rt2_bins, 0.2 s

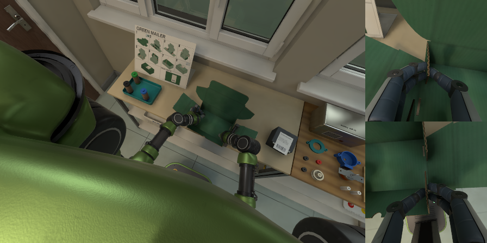R 408 -94 71, 29 -3 -96, -9 -100 1, 1, tips 0 -8 146, 12 11 147, -12 10 147. L 522 120 51, 79 -1 -61, -2 -100 0, 0, tips 0 9 145, 12 -5 144, -12 -4 147. Base. Camera 82 25 909, 35 17 -92, 43 -90 0

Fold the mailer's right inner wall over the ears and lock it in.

0 134 132 127 129 142 130 255 128 128 128 128 128 128 128 130 128 129 134 129 128 127 125 255 128 128 128 128 128 128 128 128 128 128 128 128
